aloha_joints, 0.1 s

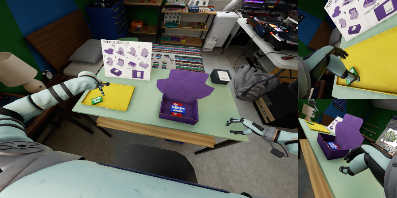R joints 65 100 -117 108 23 38 48, 334 -366 133, 3 47 -88, 83 48 29, 23, tips 13 21 104, 18 58 105, 4 57 105. L joints 24 69 -32 110 59 -88 100, 464 401 133, 0 0 -100, -85 -53 0, 69, tips 13 2 105, 18 -80 105, 3 -80 105. Torso joints 322. Base. Head 10 52. Camera 92 13 641, 56 11 -82, 17 -98 -1
[0.413, 1.212, -0.565, 1.917, 1.028, -1.529, 1.754, 0.86, 0.013, 0.002, 0.105, 0.018, -0.080, 0.105, 0.003, -0.080, 0.105, 1.140, 1.742, -2.037, 1.889, 0.398, 0.671, 0.830, 0.29, 0.013, 0.021, 0.104, 0.018, 0.058, 0.105, 0.004, 0.057, 0.105, 0.322, 0.000, 0.000, 0.000, 0.176, 0.906]

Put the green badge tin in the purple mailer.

[0.361, 1.282, -0.519, 1.823, 1.043, -1.406, 1.673, 0.86, 0.013, 0.002, 0.105, 0.018, -0.081, 0.106, 0.003, -0.080, 0.105, 1.141, 1.742, -2.037, 1.890, 0.398, 0.670, 0.830, 0.29, 0.013, 0.021, 0.104, 0.019, 0.057, 0.105, 0.004, 0.057, 0.105, 0.322, 0.000, 0.000, 0.000, 0.176, 0.906]
